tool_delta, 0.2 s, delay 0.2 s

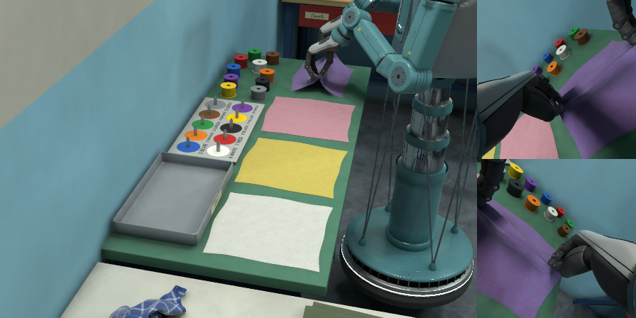R 327 856 2246, 0 100 0, -96 0 29, 0, tips 12 49 121, 21 50 124, 3 56 126. L 275 859 2066, 1 100 0, 96 -1 -28, 0, tips 17 -42 122, 21 -54 125, 4 -54 123. Base. Camera 917, 1 49 87, 100 -2 0

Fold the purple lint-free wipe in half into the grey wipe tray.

R500500490500500500500t505512495i498491495m501490495 L500500491t500485494i498514494m500502499
